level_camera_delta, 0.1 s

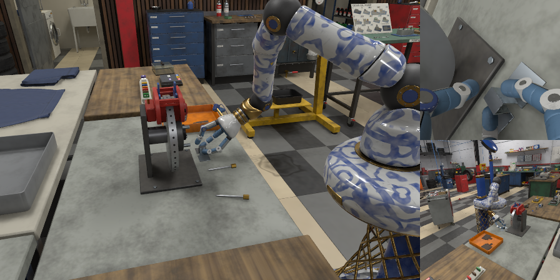R -30 503 937, -80 58 -18, 55 82 17, 28, tips 0 -22 147, 19 11 147, -19 11 147. Base. Camera 1318, 0 46 89, 100 1 0

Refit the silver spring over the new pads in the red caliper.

R500500500499501499490t500506500i495497500m505497500
